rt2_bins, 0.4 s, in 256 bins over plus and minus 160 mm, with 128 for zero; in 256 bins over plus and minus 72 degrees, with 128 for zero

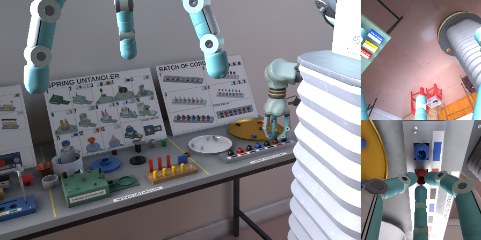R 47 -534 43, 0 0 -100, 24 97 0, 13, tips 0 -15 147, 13 7 147, -12 7 148. L 538 260 497, 0 0 -100, 0 -100 0, 142, tips 0 82 147, 71 -41 147, -71 -41 147. Base. Camera 536 581 553, -12 -93 -34, -99 15 -5

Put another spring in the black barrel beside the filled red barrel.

0 130 127 139 128 128 128 233 128 129 127 127 128 127 128 128 127 128 128 128 128 128 128 0 128 128 128 128 128 128 128 128 128 128 128 128
